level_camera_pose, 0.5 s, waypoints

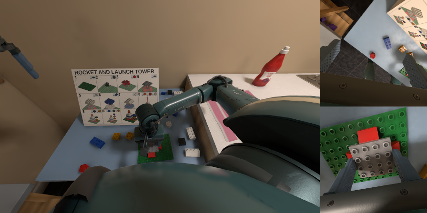R -42 470 215, 0 100 0, -99 0 -12, 63. L -445 168 274, -1 100 0, 87 1 50, 110. Base. Head -30 46. Camera 1308, 0 72 70, 100 0 0
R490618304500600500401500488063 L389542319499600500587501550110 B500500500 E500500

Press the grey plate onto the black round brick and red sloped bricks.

R490618304500600499401500488074
